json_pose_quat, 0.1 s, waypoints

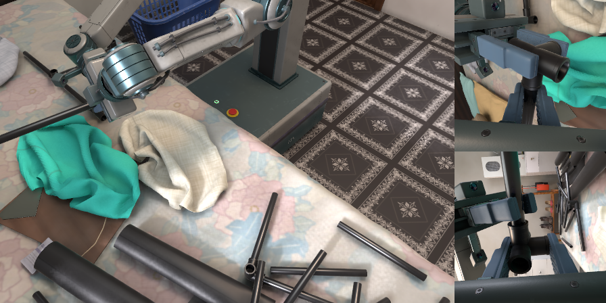R 664 153 215, 15 99 -1, 3 -1 -100, 43. L 713 142 226, 11 -68 -73, 15 73 -66, 15. Camera 914 726 744, -45 -44 -78, -70 71 0
{"right": {"position": [0.664, 0.153, 0.215], "rotation": [0.701, -0.709, 0.042, -0.065], "gripper": 0.043}, "left": {"position": [0.713, 0.142, 0.226], "rotation": [0.079, 0.051, 0.927, -0.362], "gripper": 0.015}}

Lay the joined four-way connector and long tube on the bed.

{"right": {"position": [0.667, 0.152, 0.216], "rotation": [0.704, -0.706, 0.042, -0.069], "gripper": 0.033}, "left": {"position": [0.708, 0.140, 0.226], "rotation": [0.068, 0.046, 0.906, -0.414], "gripper": 0.000}}
